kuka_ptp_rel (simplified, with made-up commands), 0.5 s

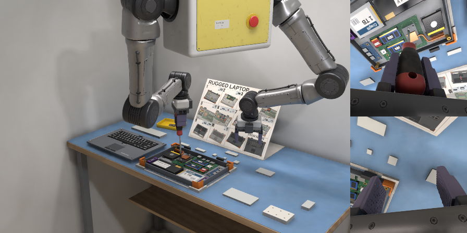R joints -33 29 -20 114 2 -69 71, 172 -283 119, 14 -11 -98, -62 -79 0, 82. L joints 10 1 -53 94 9 -100 127, 319 -44 195, -1 0 -100, 96 -29 -1, 31. Torso joints 654. Base. Camera -1137 776 829, 82 -45 -34, -48 -88 -1

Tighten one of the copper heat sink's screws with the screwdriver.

L: PTP_REL {A1 -3.34, A2 -2.76, A3 4.40, A4 -0.38, A5 -4.99, A6 -0.18, A7 15.19}
L: GRIP(22.2)
